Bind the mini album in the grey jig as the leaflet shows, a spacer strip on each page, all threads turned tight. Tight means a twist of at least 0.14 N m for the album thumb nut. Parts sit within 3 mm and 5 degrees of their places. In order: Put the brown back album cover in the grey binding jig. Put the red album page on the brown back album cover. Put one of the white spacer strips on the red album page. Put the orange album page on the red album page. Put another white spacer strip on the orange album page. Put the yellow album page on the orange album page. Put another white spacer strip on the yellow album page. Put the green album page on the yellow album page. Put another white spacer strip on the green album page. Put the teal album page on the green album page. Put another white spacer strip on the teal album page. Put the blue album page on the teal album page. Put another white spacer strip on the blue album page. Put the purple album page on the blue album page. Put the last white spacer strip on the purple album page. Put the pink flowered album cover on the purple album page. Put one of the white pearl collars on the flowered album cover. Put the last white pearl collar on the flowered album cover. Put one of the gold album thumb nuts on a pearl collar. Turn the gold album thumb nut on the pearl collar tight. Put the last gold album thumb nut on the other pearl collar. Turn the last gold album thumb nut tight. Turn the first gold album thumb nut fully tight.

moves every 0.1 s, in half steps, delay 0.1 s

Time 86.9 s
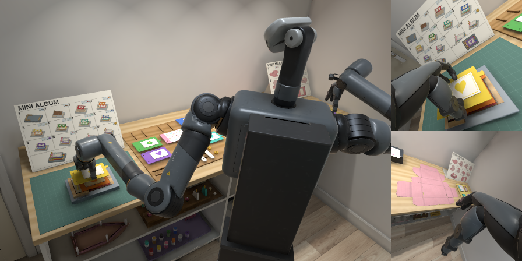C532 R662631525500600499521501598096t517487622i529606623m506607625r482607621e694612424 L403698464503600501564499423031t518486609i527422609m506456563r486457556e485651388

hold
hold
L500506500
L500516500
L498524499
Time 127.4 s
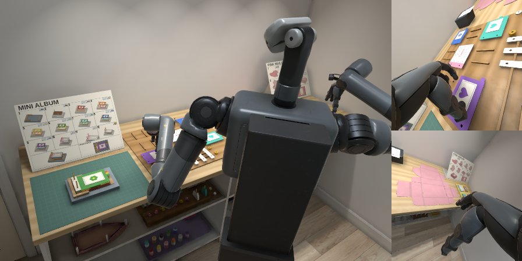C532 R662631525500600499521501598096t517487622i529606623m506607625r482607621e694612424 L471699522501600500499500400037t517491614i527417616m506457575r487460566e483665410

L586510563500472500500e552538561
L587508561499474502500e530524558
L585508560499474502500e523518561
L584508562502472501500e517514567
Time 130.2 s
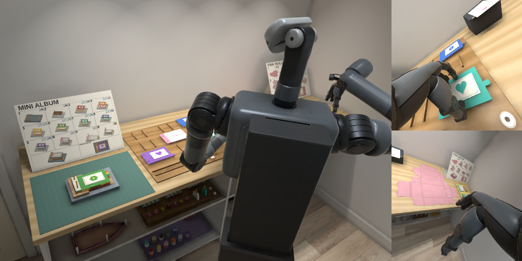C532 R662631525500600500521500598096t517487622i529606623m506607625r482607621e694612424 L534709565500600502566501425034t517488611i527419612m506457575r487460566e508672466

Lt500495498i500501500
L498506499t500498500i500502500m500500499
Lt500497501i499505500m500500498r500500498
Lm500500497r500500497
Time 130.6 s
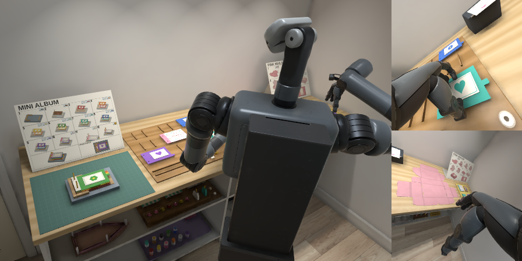C532 R662631525500600499521501598096t517487622i529606623m506607625r482607621e694612424 L534709565500600501566501425030t517485608i527420609m506456575r487460566e508672466

Lm500500497
Lt501496500m500500497r500500497
hold
Lm500500497r500499498
L497502498
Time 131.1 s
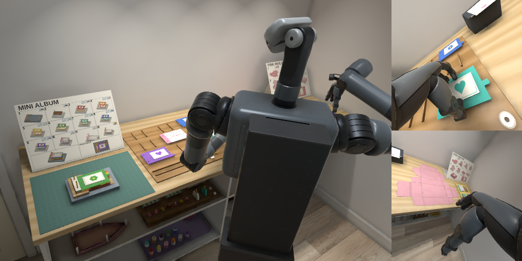C532 R662631525500600499521501598096t517487622i529606623m506607625r482607621e694612424 L534709565500600501566501425031t517486609i527421610m506456571r487460562e508672466

L494490494
L486474489
L473456483
L458446469t501495499i500505499m500499498r500499498
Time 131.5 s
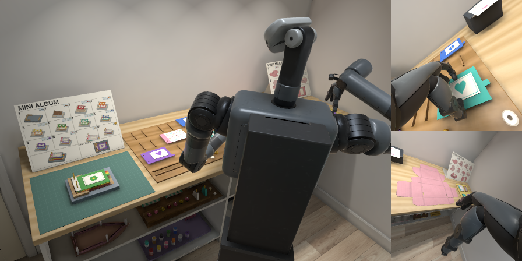C532 R662631526500600499521501598096t517487622i529606623m506607625r482607621e694612424 L533707564500600500566500425030t517486609i527422610m506456569r487459561e507672465

L442438457
L429446448t500493499i499506498m500500497r500499497
L420464443e447502446
L415480440m500500497r500499498
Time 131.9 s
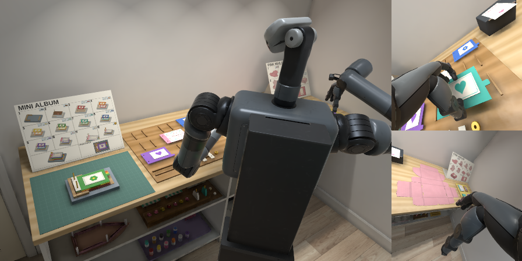C532 R662631525500600499521501598096t517487622i529606623m506607625r482607621e694612424 L521695555500600501566500425031t517486609i527422610m506456566r487458559e500674457

L412490438499502502500
L413496439
L413498439
L414498437
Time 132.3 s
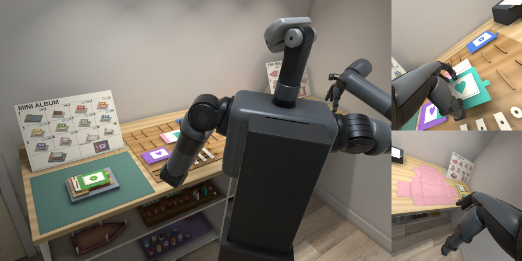C532 R661631525500600499521501598096t517487622i529606623m506607625r482607621e694612424 L502692542500600500565500424030t517486609i527422610m506456564r486457557e489673441

L414498437e462478417
L414498437e465472417
L413498439
L412498438501500503500
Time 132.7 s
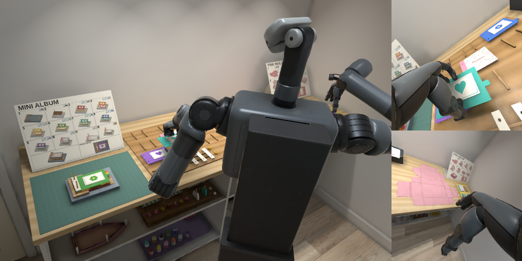C532 R662631525500600499521501598096t517487622i529606623m506607625r482607621e694612424 L483692528501600500565500424030t517486609i527422610m506456563r486457557e481668423

L414500437
L414500437
L413498439e491458431
L413498439
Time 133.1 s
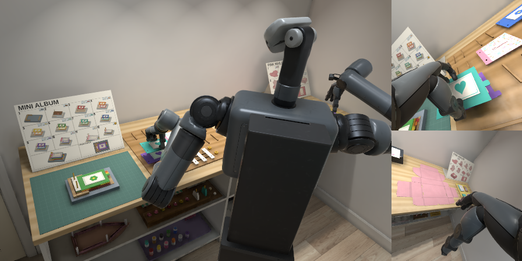C532 R662631525500600499521501598096t517487622i529606623m506607625r482607621e694612424 L464692514500600500565500424030t517486609i527422610m506456563r486457557e479661406

L413498439
L413498439
L413498439
L414498437
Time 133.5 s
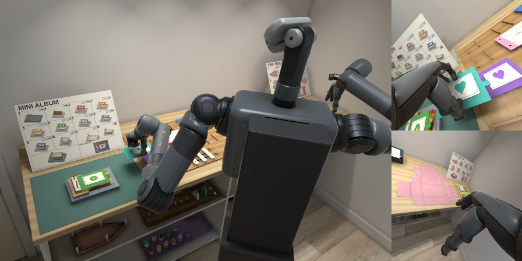C532 R662631525500600499521501598096t517487622i529606623m506607625r482607621e694612424 L445692500500600500566500425030t517486609i527422610m506456563r486457557e479652393

L414498437500502500500e514484473
L412498438e526508488
L413498439e523516498
L413500439t502493499m500499500r500500499e510506499
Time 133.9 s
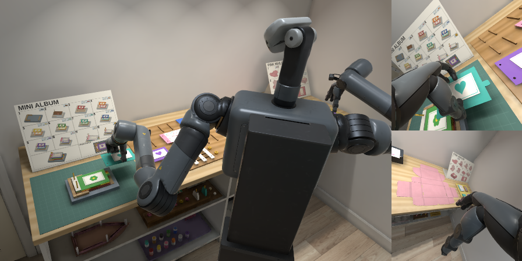C532 R662631525500600499521501598096t517487622i529606623m506607625r482607621e694612424 L423692485500600500565500424030t517486609i527422610m506456563r486457557e482649387

L413500439e501504503
L420498443e496504507
L434498452e491496504
L448498463
